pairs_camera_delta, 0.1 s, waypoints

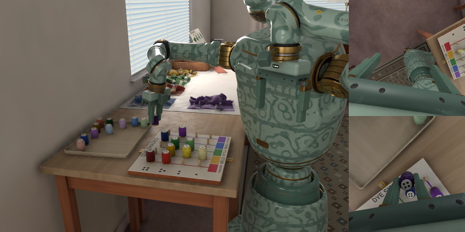R -77 9 1220, -9 90 44, 66 -27 70, 30. L 248 -15 736, 4 94 35, -51 -28 81, 110. Base. Camera 524, -3 -94 -35

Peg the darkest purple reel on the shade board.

R: position x=+52 y=+5 z=+17 rotation rx=-0.2 ry=+3.7 rz=+0.8 grip=-4 | L: position x=+0 y=+0 z=+0 rotation rx=-0.1 ry=+0.0 rz=+0.1 | base forward=+0 left=+0 turn_left=+0.0
